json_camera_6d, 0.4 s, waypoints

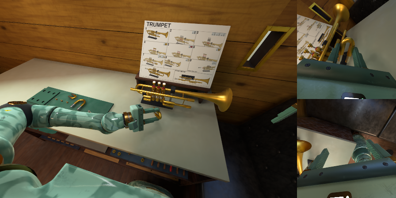R 423 108 286, 0 68 74, 26 71 -65, 110. L 38 73 490, 93 -12 35, 0 95 32, 37. Base. Head 15 48. Camera 526, 0 -67 -74
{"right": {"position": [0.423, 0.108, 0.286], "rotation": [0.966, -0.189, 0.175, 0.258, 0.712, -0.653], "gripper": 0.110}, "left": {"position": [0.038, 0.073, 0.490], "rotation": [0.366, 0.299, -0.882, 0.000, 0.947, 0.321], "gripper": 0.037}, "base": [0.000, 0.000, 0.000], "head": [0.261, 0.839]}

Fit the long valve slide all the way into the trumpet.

{"right": {"position": [0.423, 0.109, 0.286], "rotation": [0.966, -0.188, 0.175, 0.257, 0.712, -0.653], "gripper": 0.110}, "left": {"position": [0.182, 0.077, 0.496], "rotation": [0.706, 0.280, -0.651, 0.124, 0.855, 0.503], "gripper": 0.029}, "base": [0.000, 0.000, 0.000], "head": [0.258, 0.839]}
